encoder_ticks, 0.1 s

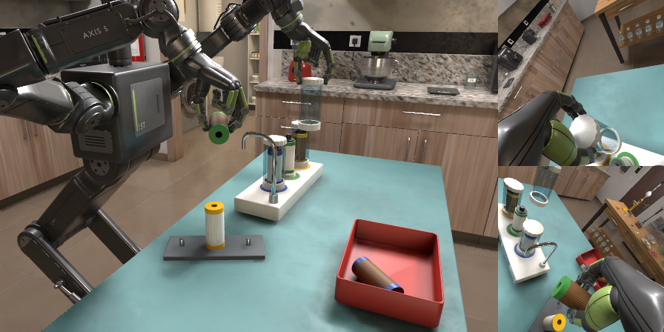R joints 145 68 -114 113 105 -73 22, 424 -272 253, -1 0 -100, 92 39 -1, 32, tips 16 21 125, 24 67 126, 6 68 125, -10 43 56, -22 42 51. L joints 128 5 -102 64 91 -97 84, 556 34 307, -1 -1 -100, -85 -53 1, 50, tips 15 -14 124, 24 -79 125, 7 -79 125, -10 -42 56, -21 -41 52. Torso joints 342. Base. Camera 684 -932 432, -27 90 -35, 96 29 1
3694,2825,747,3338,3239,1215,2301,32,16,21,125,24,67,126,6,68,125,-10,43,56,-22,42,51,3506,2110,886,2777,3081,939,3002,50,15,-14,124,24,-79,125,7,-79,125,-10,-42,56,-21,-41,52,342,0,0,2048

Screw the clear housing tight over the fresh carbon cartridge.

3694,2823,748,3335,3240,1214,2300,17,18,39,120,23,58,124,6,62,123,-10,43,56,-21,42,50,3539,2111,892,2841,3117,870,3121,35,17,-36,120,23,-66,123,6,-68,122,-10,-43,56,-21,-42,51,340,0,0,2048
